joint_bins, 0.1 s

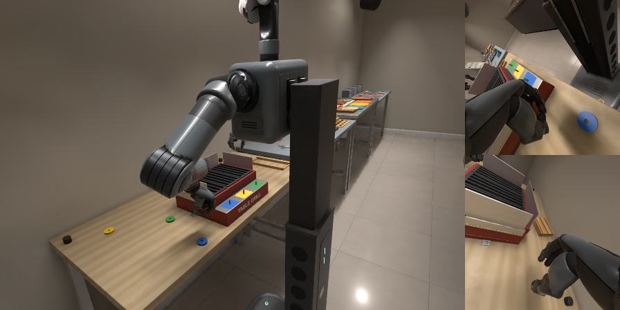R joints 4 51 0 88 83 -72 -60, 506 -433 168, 0 0 -100, 58 81 0, 39, tips 16 19 124, 26 74 125, 6 75 125, -13 40 67. L joints -10 66 -48 134 47 -47 -60, 270 165 93, 24 9 -97, 27 95 15, 0, tips 17 -39 108, 24 -51 109, 6 -44 75, -13 -40 66. Torso joints 875. Base. Camera -381 810 656, 57 -75 -33, -81 -58 -6

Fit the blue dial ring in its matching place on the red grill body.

128 128 128 128 128 128 128 105 128 128 128 128 128 128 128 128 128 128 128 128 127 133 131 133 133 129 128 15 128 133 128 128 123 128 128 128 128 128 128 128 128 128 128 128
